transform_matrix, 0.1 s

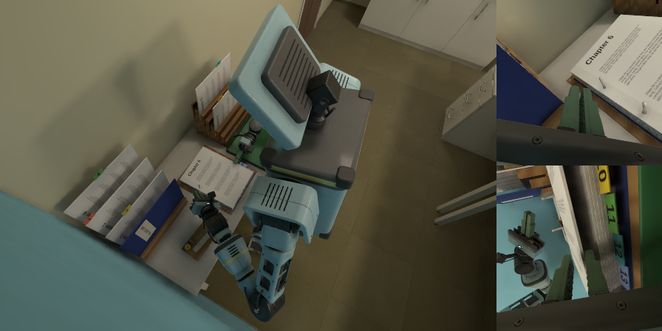R 300 -52 62, 9 95 -31, -3 -31 -95, 17. L 376 196 119, 74 -50 -44, -66 -49 -57, 4. Base. Camera 65 501 1126, 14 -46 -87, -92 -39 6
right matrix: 0.996 -0.029 0.088 0.300 -0.093 -0.313 0.945 -0.052 0.000 -0.949 -0.315 0.062; gripper: 0.017
left matrix: -0.072 -0.664 0.745 0.376 -0.716 -0.486 -0.502 0.196 0.695 -0.569 -0.440 0.119; gripper: 0.004
base: 0.000 0.000 0.000

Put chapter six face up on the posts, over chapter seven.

right matrix: 0.996 -0.038 0.085 0.297 -0.093 -0.370 0.924 -0.081 -0.004 -0.928 -0.372 0.060
left matrix: -0.072 -0.664 0.745 0.376 -0.716 -0.485 -0.502 0.196 0.694 -0.569 -0.440 0.119; gripper: 0.007
